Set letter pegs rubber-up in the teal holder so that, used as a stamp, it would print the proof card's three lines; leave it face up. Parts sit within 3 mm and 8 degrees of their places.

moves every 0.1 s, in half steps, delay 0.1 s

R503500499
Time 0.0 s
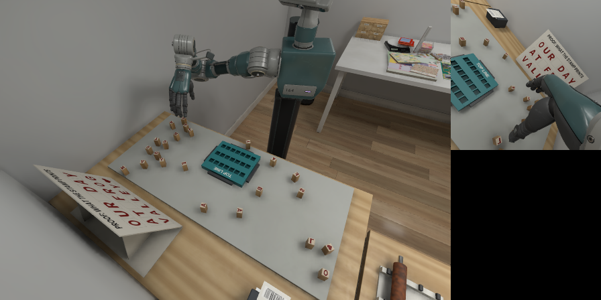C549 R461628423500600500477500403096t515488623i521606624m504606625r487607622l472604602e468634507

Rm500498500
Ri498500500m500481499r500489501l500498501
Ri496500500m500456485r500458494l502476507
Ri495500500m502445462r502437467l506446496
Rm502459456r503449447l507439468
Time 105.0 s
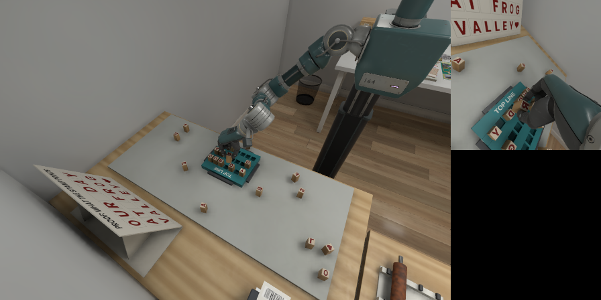C549 R501660382499600499405500531008t515528624i516558626m506545562r490543556l478542551e545641451

R526510534502522497500e432406549
R525512538502522497500e451422535
R529520533502522497500e473452523
R528534530501522498500e491478518
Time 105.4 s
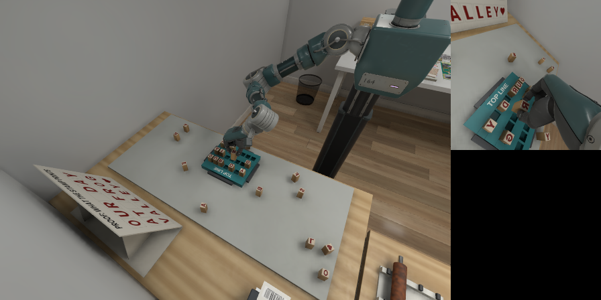C549 R506662388499600499410500544008t515528624i516558626m506545562r490543556l478542551e535626459

R522538521501516498500e503498514
R511532512
R504520505
hold
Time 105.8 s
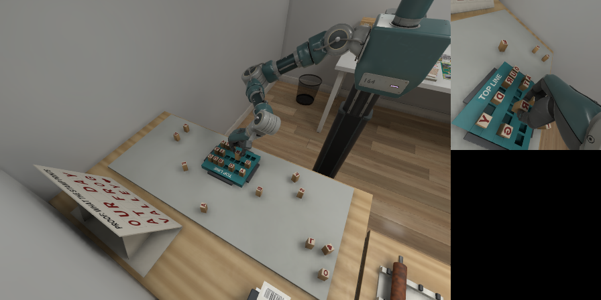C549 R510669392500600500416500554008t515528624i516558626m506545562r490543556l478542551e534624461

R503500499
hold
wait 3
R500498500
hold
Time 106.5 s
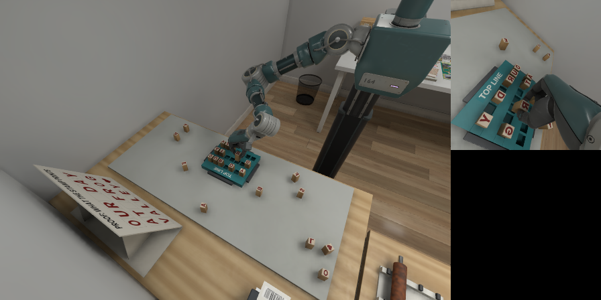C549 R510670392500600500416500554008t515528624i516558626m506545562r490543556l478542551e534625461

hold
hold
R502500501498502499500
R497504501496502495500
R497508501497502493500
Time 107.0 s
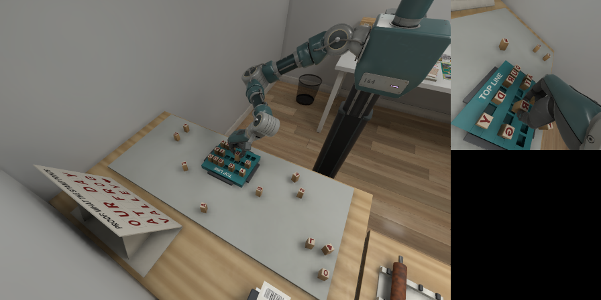C549 R510670392501600500416501554008t515528624i516558626m506545562r490543556l478542551e534624461

R500510500
R504512501
R503512502
R503510502
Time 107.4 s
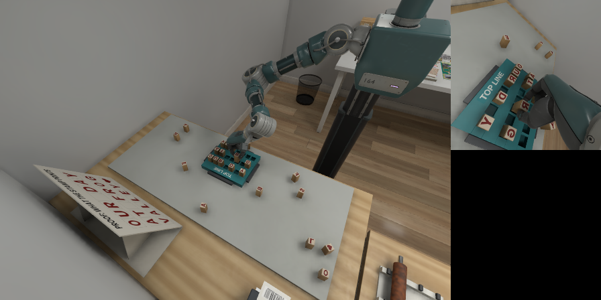C549 R509673392504600499417504555008t515528624i516558626m506545562r490543556l478542551e535625462

R503510499
R503510499
R503510499
R502510501
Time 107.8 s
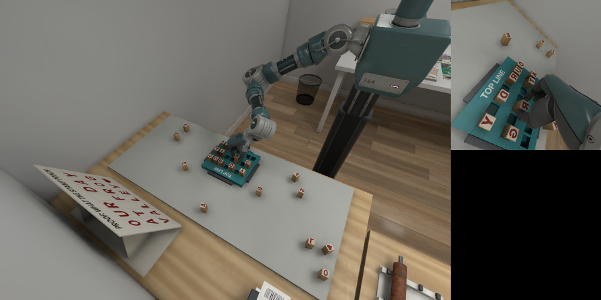C549 R509675392504600499416504555008t515528624i516558626m506545562r490543556l478542551e535626462

R502510501
R502508501
hold
hold
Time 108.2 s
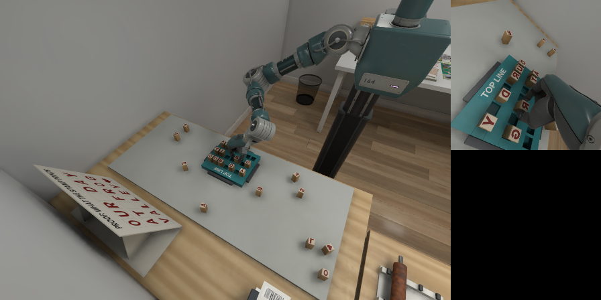C549 R509677392504600499416504555008t515528624i516558626m506545562r490543556l478542551e536626462

R502498501
hold
hold
hold
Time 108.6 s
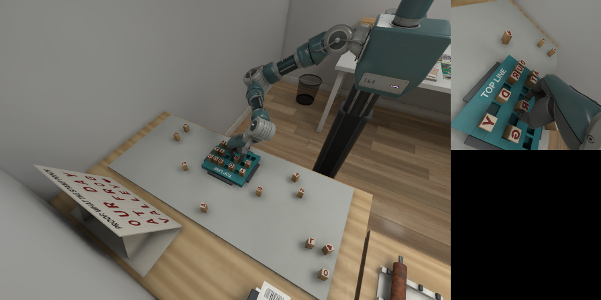C549 R509677392504600499416504555008t515528624i516558626m506545562r490543556l478542551e536626462

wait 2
Rt501509498i501492498
Rt500503499i500498499
Rt500499500i500501500
Rt500498500i500501500
Rt500498500i500502500
R503496499t500498500i500502500
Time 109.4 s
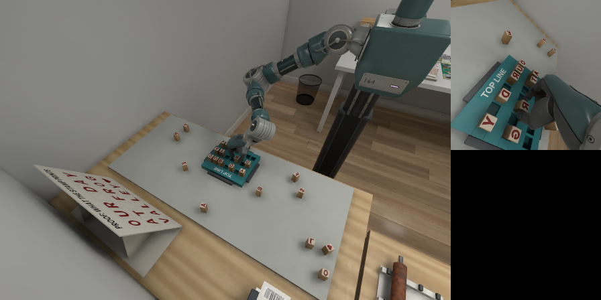C549 R509677392504600499416504555011t515526624i516560626m506545562r490543556l478542551e536626462

R501488496t500495500i499508500m500500502r500499502l500499501
R494478487500498500500t500490500i499514500m500499505r500498504l500498504
R481464464500494500500t500490500i499514500m500497506r500496505l501497504
R466456439501488503500t500495500m500499507r500498506l501499505
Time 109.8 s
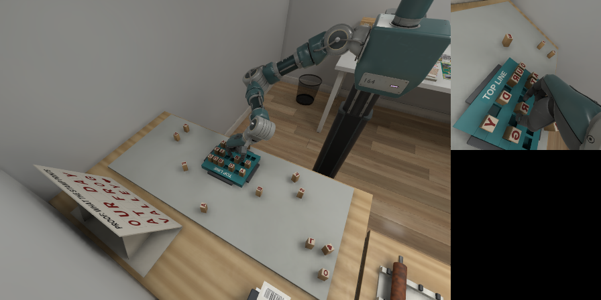C549 R508674391504600499416504554023t515519624i515571626m506544566r490542559l478540553e535626461

R449458409501484503500t500499500m500500506r500500504
R437468392501482503500t500501500m500501505r500501503l500500503
R430480380501480503500t500501500r500500502e494488393
R430492377499478504500r500500502l500500502e499482392
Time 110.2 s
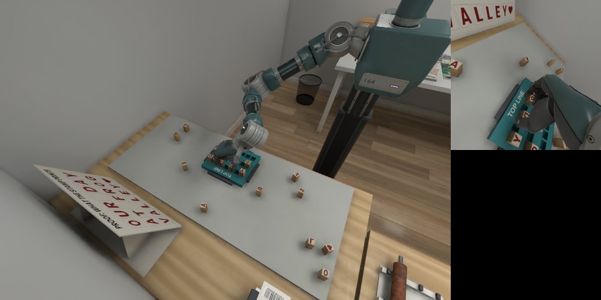C549 R496667371503600500410503544028t515516624i515577626m506543573r490541564l478539558e533626445

R430498380499478504500m500500501r500500502e507478387
R434502385497478505500e512474386
R443508401497482505500
R455514423498486503500
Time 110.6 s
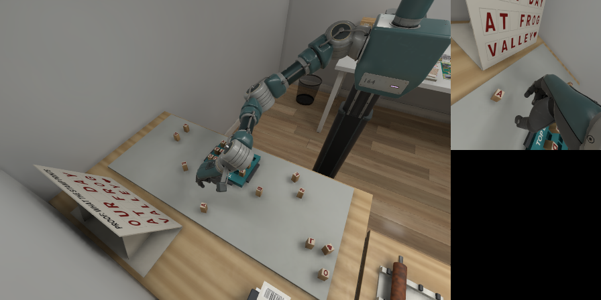C549 R481667347502600501405501530028t515517624i515577626m506543574r490540566l478539559e534621421

R473516454498492503500
R486512477498496503500
R497508493
hold
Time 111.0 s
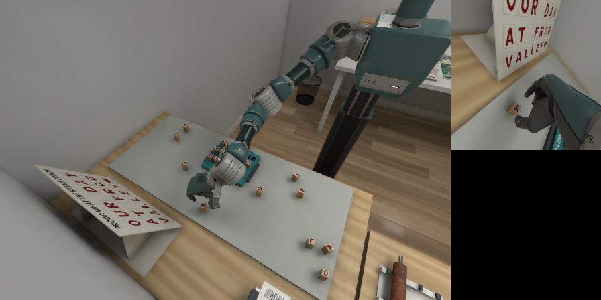C549 R476670338501600500403501525028t515517624i515577626m506543574r490540566l478539559e537617408

hold
hold
hold
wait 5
Re515516491
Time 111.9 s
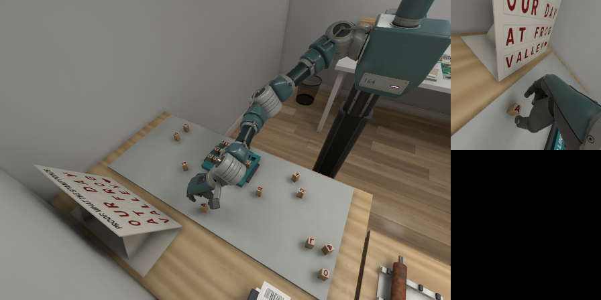C549 R476671338500600500403500525028t515517624i515577626m506543574r490540566l478539559e537618408

Re523526486
Re527528484
Re526522481
Re529522481
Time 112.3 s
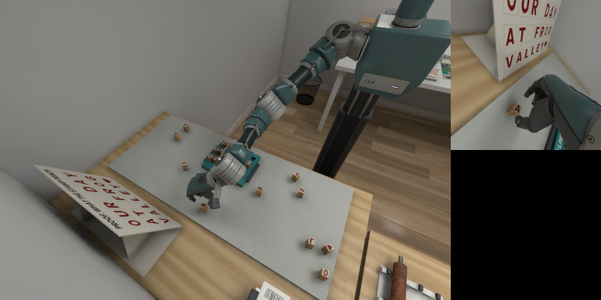C549 R476671338501600500403501525028t515517624i515577626m506543574r490540566l478539559e541622406

R503498502e530520479
Re530516476
R503496499e533512476
R503496499501500503500e532512473
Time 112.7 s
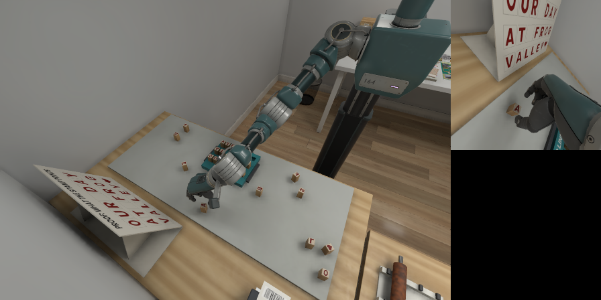C549 R476671338501600500403501525028t515517624i515577626m506543574r490540566l478539559e547627402

Re529510474
R503500502
hold
hold
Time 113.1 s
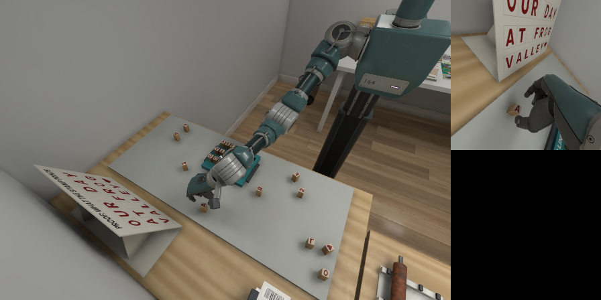C549 R476671338500600500403500525028t515517624i515577626m506543574r490540566l478539559e552629398

hold
hold
R504510501t500504500i500495500
R506524502t500505500i500493500
R506534502500498500500t500505500i500493500
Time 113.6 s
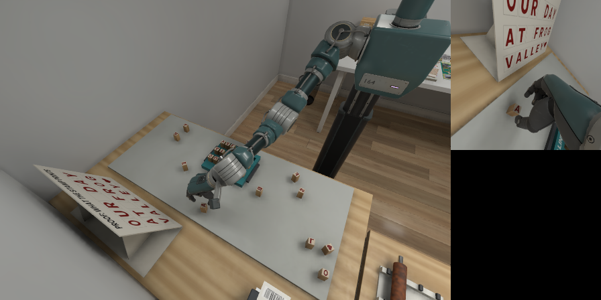C549 R476672338500600500403500525027t515518624i515576626m506543574r490540566l478539559e552629398

R504534501t500504500i500492499
R504526501t500504500i500492500
R504514501t500504500i500493500
Rt500505500i501494500
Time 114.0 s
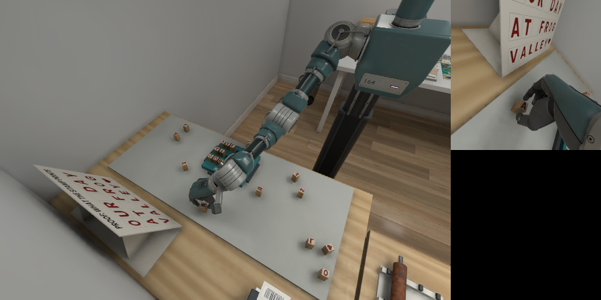C549 R476679338500600500403500524016t515523625i515566626m506543574r490540566l478539559e553630398

Rt500505500i501493500
Rt500505500i501493500
Rt500501500i500497500
Rt501505499i501494498m500500499
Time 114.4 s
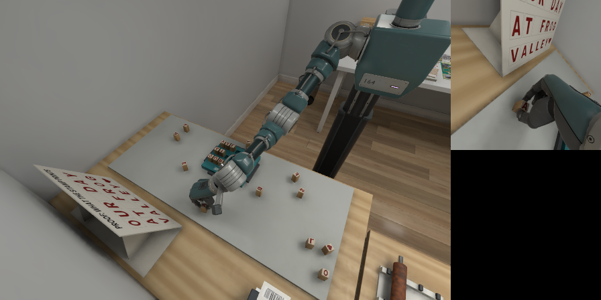C549 R476679338500600500403500524009t515528625i516560627m506543574r490540566l478539559e553631398

R503496502t501510497i502491496m500500497r500500497l501500498
R507484507500496500500t501513496i502488495
R513470516500488500500m500500497l501500497
R527456532500474500500t501513497i502487496m500500497r500500497
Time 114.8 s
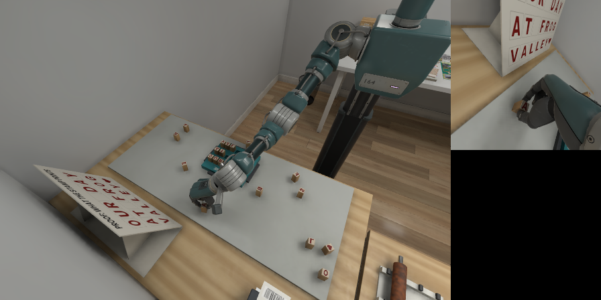C549 R477678338500600500403500523007t515528624i516559626m506543572r490541564l479539558e553631399

R540448545500460500500i502488496m500500497l500500498
R550446562500446500500m500500497r500500497l500500498
R562450577500432500500
R573454589500422500500m500500497r499500497l500501498
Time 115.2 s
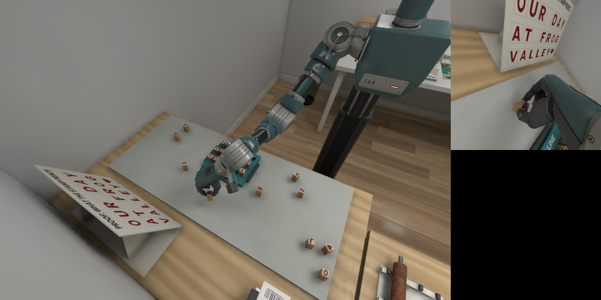C549 R483669347500600500400500497007t515529624i516559626m506544568r491540561l479539555e555642414

R584468598500412500500
R588484603501404498500m500500497r500501497l500501498
R579504595501414498500
R562518574501432498500m500501498l500501498
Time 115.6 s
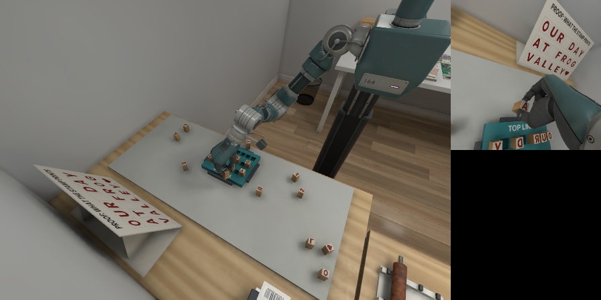C549 R499662366500600500419500441007t515529624i516559626m507544565r490540558l478541553e556650445

R540532545501456498500m500501498r499501499
R520538520498478499500
R507536507498492499500
R503528502r500502499
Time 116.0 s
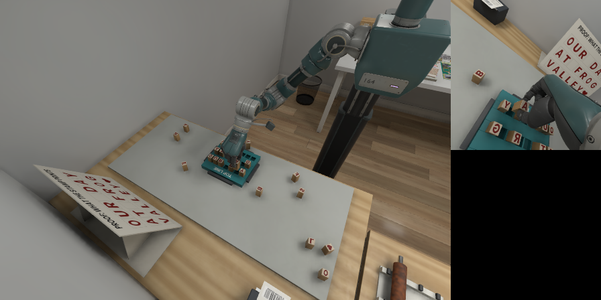C549 R508668377499600500444500417008t515529624i516559626m507545563r490542556l478541551e560650463

R503514502501500498500
hold
hold
hold
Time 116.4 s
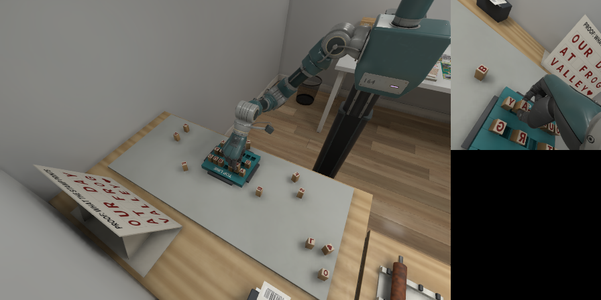C549 R508672377501600500445500416008t515529624i516559626m507545563r490543556l478542551e561651463

R502500501501502498500
R500504500506504494500
R500508500507504493500
R500508500
R503508499
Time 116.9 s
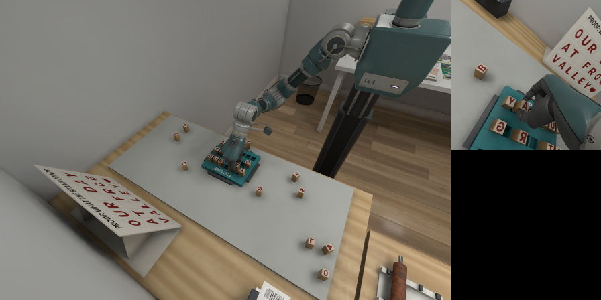C549 R508673377504600503443505418008t515529624i516559626m507545563r490543556l478542551e560650462

R504508501
R503508502
R502508501
R502508501
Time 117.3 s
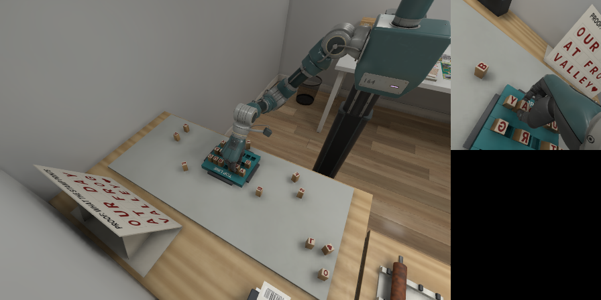C549 R508675377504600504443505418008t515529624i516559626m507545563r490543556l478542551e560651462

R503508499
R503508499
R503510499
R503508502
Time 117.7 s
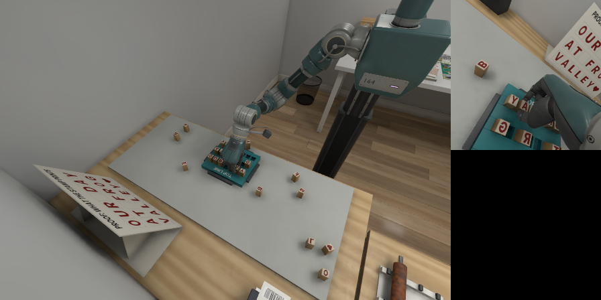C549 R508677377504600503443505418008t515529624i516559626m507545563r490543556l478542551e561651462

hold
hold
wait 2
R503498499t502510498i501490497
Rt501504499i501496499
